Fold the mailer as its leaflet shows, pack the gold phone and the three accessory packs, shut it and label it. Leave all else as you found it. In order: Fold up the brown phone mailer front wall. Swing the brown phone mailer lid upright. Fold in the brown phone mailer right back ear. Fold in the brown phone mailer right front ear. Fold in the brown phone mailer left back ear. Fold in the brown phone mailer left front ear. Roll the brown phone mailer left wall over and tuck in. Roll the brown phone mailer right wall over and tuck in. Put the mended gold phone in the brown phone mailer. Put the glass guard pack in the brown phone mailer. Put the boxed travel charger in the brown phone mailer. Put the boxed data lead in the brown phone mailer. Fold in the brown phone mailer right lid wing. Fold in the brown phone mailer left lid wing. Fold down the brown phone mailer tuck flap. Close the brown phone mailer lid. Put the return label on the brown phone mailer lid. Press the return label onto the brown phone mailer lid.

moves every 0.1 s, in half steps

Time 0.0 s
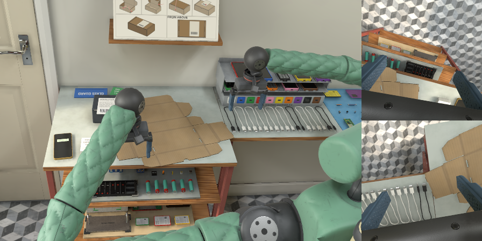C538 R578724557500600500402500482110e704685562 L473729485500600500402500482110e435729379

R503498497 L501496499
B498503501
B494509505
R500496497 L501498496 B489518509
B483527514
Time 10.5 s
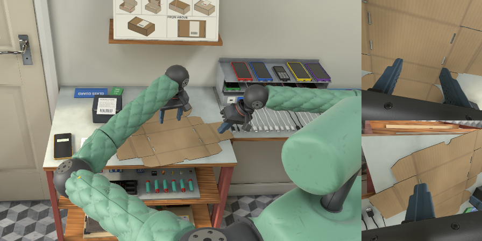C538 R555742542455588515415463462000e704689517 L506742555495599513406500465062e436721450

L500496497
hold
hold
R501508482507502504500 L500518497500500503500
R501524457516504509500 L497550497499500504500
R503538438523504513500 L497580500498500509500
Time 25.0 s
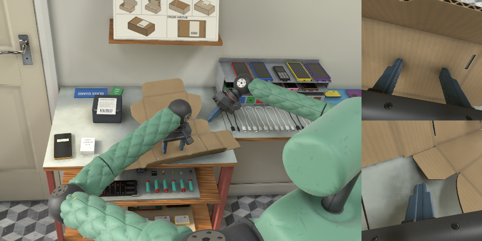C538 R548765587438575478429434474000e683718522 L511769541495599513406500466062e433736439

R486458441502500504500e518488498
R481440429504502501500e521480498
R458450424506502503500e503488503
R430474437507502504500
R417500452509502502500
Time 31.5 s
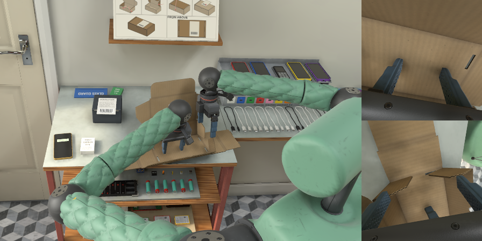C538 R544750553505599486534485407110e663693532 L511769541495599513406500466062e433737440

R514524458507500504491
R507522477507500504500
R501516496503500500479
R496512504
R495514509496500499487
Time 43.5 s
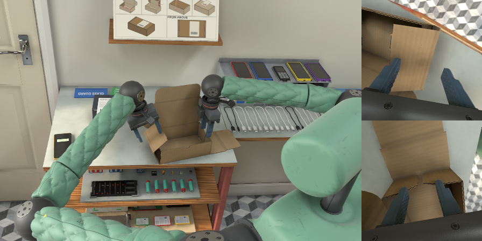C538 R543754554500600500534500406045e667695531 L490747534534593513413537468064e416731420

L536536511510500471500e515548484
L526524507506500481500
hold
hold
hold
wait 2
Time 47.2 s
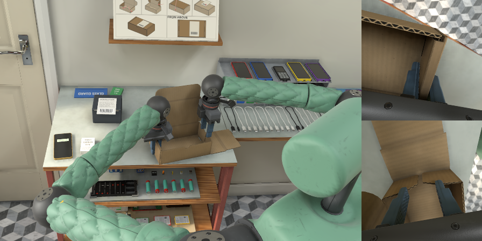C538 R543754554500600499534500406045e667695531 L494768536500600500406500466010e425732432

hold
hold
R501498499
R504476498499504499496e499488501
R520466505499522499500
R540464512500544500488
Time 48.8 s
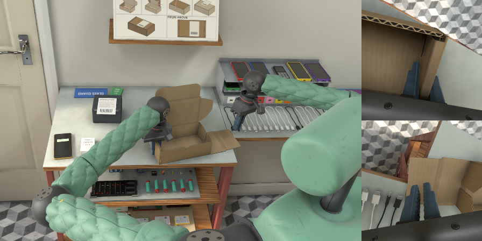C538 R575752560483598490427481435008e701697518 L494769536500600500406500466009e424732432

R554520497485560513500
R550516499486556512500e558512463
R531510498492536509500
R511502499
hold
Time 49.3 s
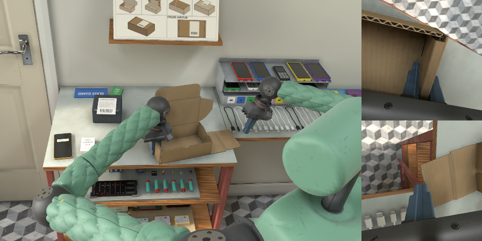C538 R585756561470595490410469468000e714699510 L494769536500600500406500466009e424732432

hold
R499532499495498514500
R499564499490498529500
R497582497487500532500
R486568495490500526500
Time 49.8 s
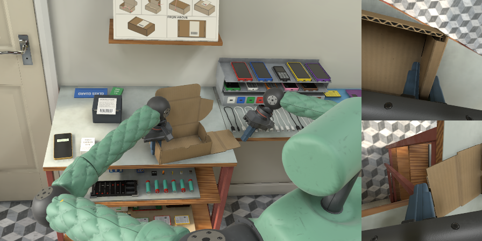C538 R584769561455587483418451470000e718706506 L494769536499600500406499466009e424732432

R477532490494500516500
R474486490499500507500e481504512
R471452490503500500500
R466436490503500497500
R454434491504500493500
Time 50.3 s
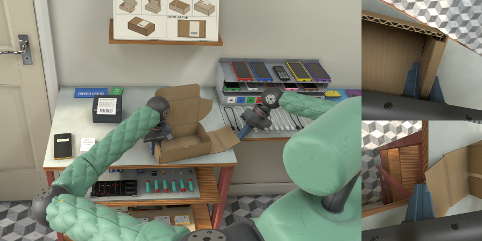C538 R578762559452586483419449471000e716707507 L494769536499600500406499466009e424731432

R447440496504500490510
R455444502505500486506
R462446509506500481516
R470454516509500476500e433466544
R471462517510500474528
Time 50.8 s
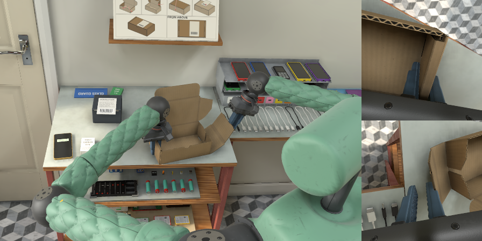C538 R568750561467593487412464468025e704701516 L494769536499600500406500465009e424732432

R455460502510500477500
R435460482506500484527
R424470471504500490500
R422486470501500496510e426496531
R439508475495500512500
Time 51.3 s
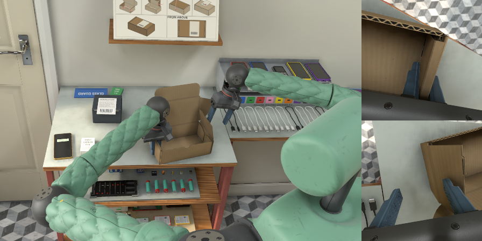C538 R553744558476597491409475466068e687695525 L494769536500600500406500465009e424732432

R458522484491502527497
R468532487490502532500
R467534486491500527500
R475524488494500516500
R488508492497500506500
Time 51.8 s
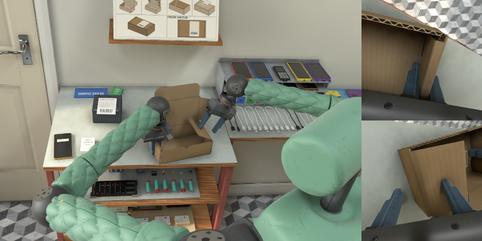C538 R543751554456588484417453470064e688705523 L494769536499600500406500466009e424732432

hold
hold
hold
hold
R483510492502500491490e465496512
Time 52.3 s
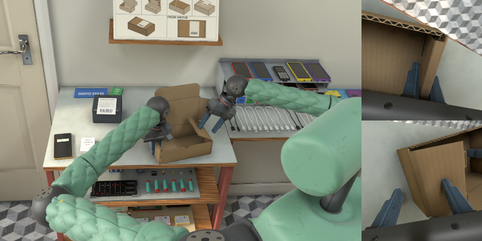C538 R543751554456588484417453470065e688705523 L494769536500600500406500466009e424732432

R468524487506500481489
R470530486511500473500
R485534492513500468483
R499538499511500470500
R503548500510500474489
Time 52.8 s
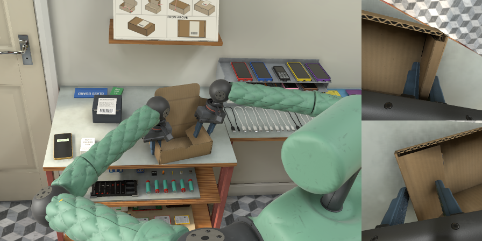C538 R539759553479597492408478467040e675701528 L494769536500600500406500466009e424731432

R507546501510500474500
R506542500509500473490e447494514
R508526500509500476489
R506512500508500483490
R511506502502500491490
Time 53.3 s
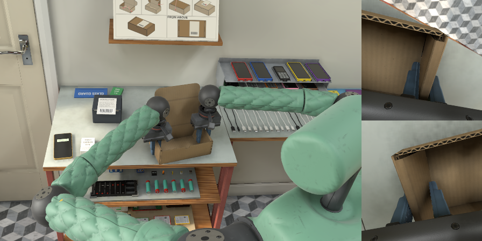C538 R541765553499600500406499465026e666698531 L494769536500600500406500466009e424731432

R516502503501502496490
R516502503500502497490
R514502502501500496490
R511502502
R509504502501502496490
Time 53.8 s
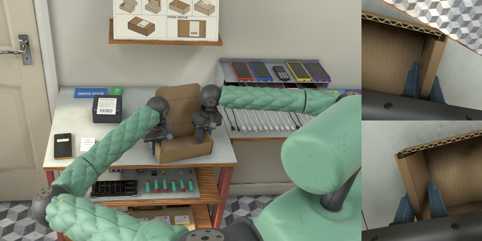C538 R542764554498600500406498465020e667697531 L494769536500600500406500466009e424731432

R507504501501502496490
R507504501501500496491
R506504500501500496491
R506504500501502496492
R503504500500502497493
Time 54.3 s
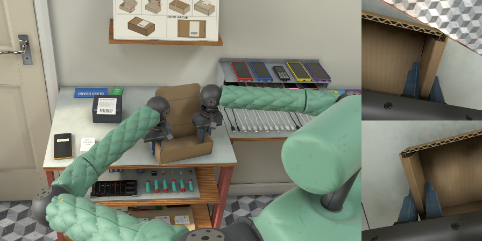C538 R543764554499600500406499466010e667697530 L494769536500600500406500466009e424731432

hold
hold
R500504497500500500500
R500510497500500500497
R500520497
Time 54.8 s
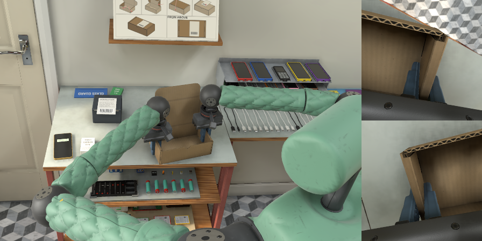C538 R543764554500600500406500466009e667697531 L494769536500600500406500466009e424731432

R499530499
R499536499499500501504
R500534497499502501490
R500524497499502501504
hold
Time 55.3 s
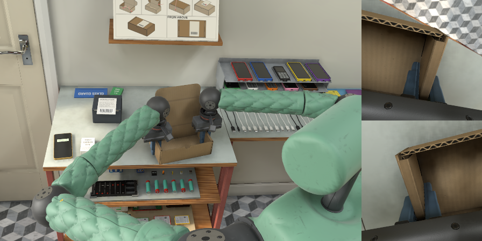C538 R543768554500600500406500465010e666699530 L494769536500600500406500466009e424731432

hold
hold
hold
R500504497500500500510 L500500497500500500510
R500496497500500500527 L500492497500500500527
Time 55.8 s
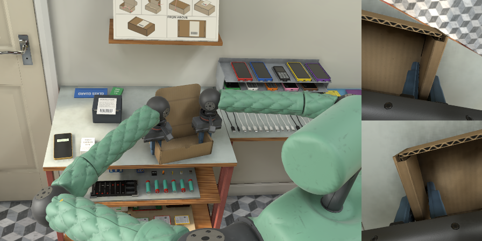C538 R543769554500600500406500465029e666700530 L494769536500600500406500466023e424731432

R500482497 L501482496
R501474496 L501476496
L501480496
R503486497 L501486496
R501466499e492486503 L501466499
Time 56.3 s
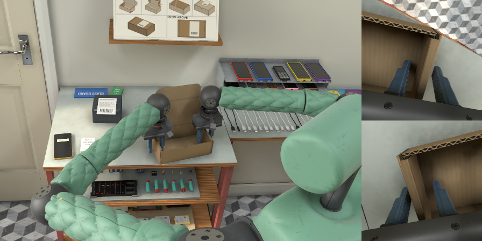C538 R543765554500600500406500466037e667698530 L494765536500600500406500466036e424730432

R500436500e492472506 L500436500e499470516
R500408500e493462505 L500408500e490434523
R507406493499500501506e500466503 L498406490500500500506e484430515
R540422474502500507500e546476491 L485422457504500496500e466460475
R579444455504500514516e595492476 L470444416511500491516e445490426
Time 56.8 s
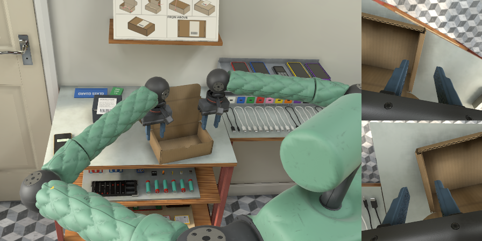C538 R548745551497600501406497466051e672688530 L492745531502600502406502466051e419716432

R603460440504500517500e625500460 L459460387515500489500
R613462435504500520508 L456462376516500488508
R612466436504500520500 L457466378515500487500
R612470439504500520500 L456470382515500487500
R594474447502500515500 L461474400512500489500
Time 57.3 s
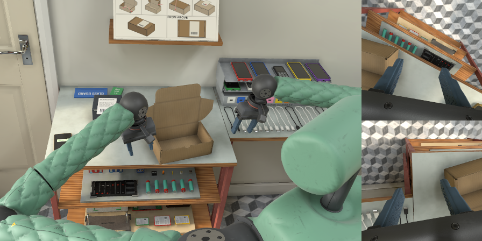C538 R576736535480598506408483465060e709688514 L481736501512598517407517467060e401715398

R569482460501500511500 L472480423510500492500
R539492478500500506500 L482490457
R515498492
hold
L500498500
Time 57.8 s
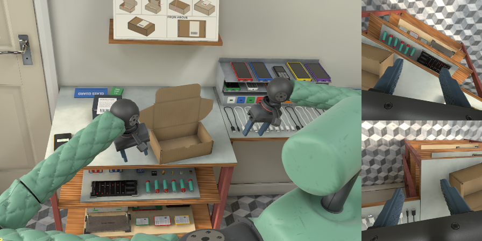C538 R583735532476597506409479465060e721688506 L478735493515597520408521468060e396713385

R500496497
hold
R501494496 L500496494
R501494496 L500496494
hold
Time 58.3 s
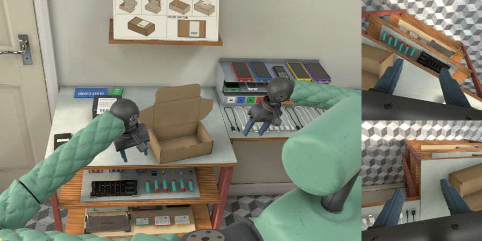C538 R583734531476597506409479465060e721688506 L478734492515597520408521468060e396713384

L500496497
R501498499
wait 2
B503500500
B508500500
B514500500
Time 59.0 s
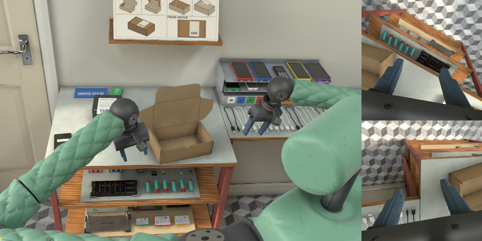C538 R583734532476597506409479465060e720688508 L478734493515597520408521468060e396713385

B519500500
B524500500
B528500500
B532500500
B534500500
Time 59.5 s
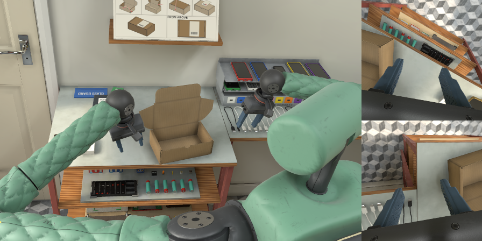C538 R579734543476597506409479465060e716688520 L473734504515597520408521468060e391713398

B536500500
B537500500
B537500500
B535500501
B534500501
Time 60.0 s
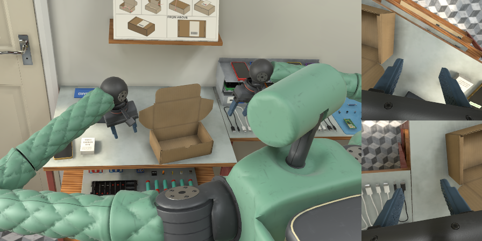C538 R571734562476597506409479465060e709688537 L466734523515597520408521468060e384713415

B531500500
B527500500
B523500500
B518500500
B512500500
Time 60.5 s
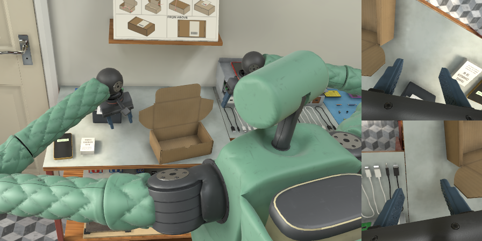C538 R567734574476597506409479465060e704687550 L461734535515597520408521468060e380713427

hold
hold
hold
R508498485500500500488 L469510499497502503503
R513500474500500500480 L435528503493504505515
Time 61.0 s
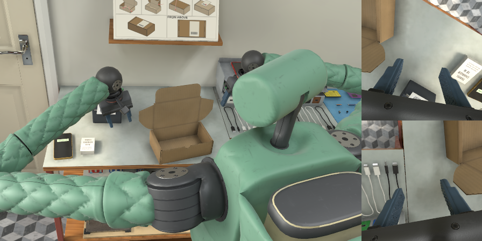C538 R567734575476597506409479465060e704687551 L459735537514597519407520468060e379713427

R517500467 L400542504490506508500
R515498465 L381548503489508509512
R510498477 L373552501488508511500
L367554501486508512509
L367552501488508513500
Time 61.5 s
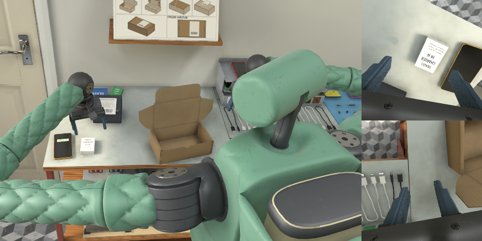C538 R570734569476597506409479465040e708688548 L432746538508599510405511472096e377711417

L374550502489508512500e498496493
L394542501491508510500e500498503
L419532500492506509500e502502510
L457514499
L484504499
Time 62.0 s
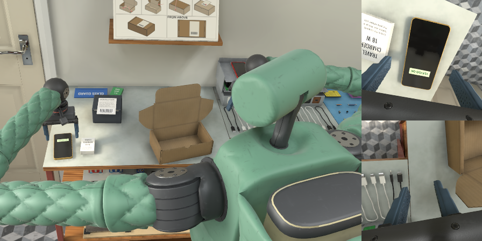C538 R570734569476597506409480465040e708688548 L404758538500600500402500478097e376710414

hold
hold
hold
L501496499
R501500501 L501496501
R503500503 L502496504
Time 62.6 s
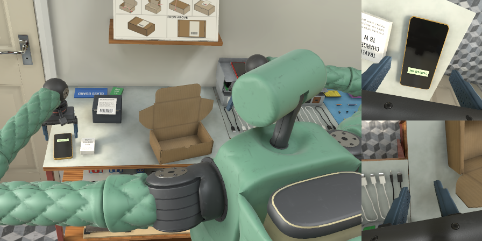C538 R570734569476597506409480465040e708688548 L404758539500600500402500478097e376710415

R503500503
hold
hold
L503502497500500500493
L504526496500498500500
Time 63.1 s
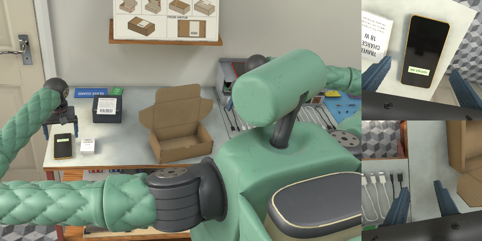C538 R570735569476597506409480465040e708688548 L404758539500600500402500478097e377710415

L504552493500498500492
L503554494500498500500
L501538496500498500500
L501518499
L503504500500500500475
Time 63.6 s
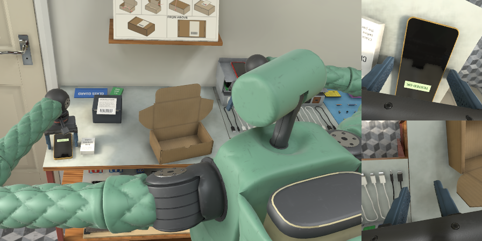C538 R570735569476597506409480465040e708688548 L404769538500600500403500476089e377714414

hold
hold
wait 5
L501494499
L501488499
L501478499
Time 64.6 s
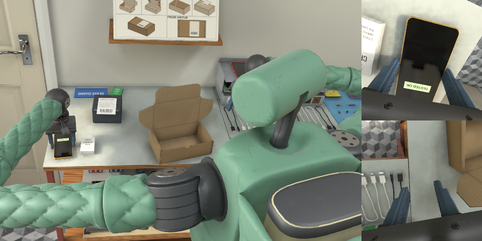C538 R570735569476597506409480465040e708688548 L404769539500600500403500476070e377714414

L501462499
L503454497
L503466497
L501484499
L500494500
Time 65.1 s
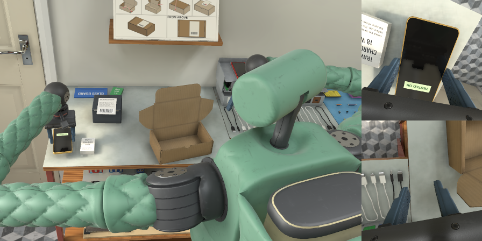C538 R570735569476597506409480465040e708688548 L404762538500600500403500476070e377712414

hold
L508494497500502500500
L536482487500516503500
L571468478502530504500e499494510
L602458468502542507500e499492513
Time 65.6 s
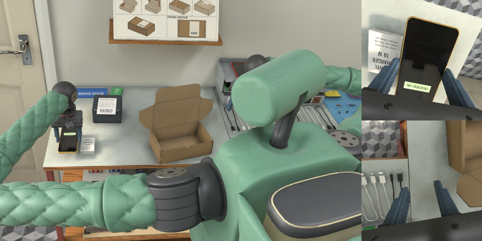C538 R570735569476597506409480465040e708688548 L413758536498600501400498490070e377711414

L618456462500548506500e503496524
L630456458499550504500
L631462460496546502500
L633468461497544500500
L633472464499544499500
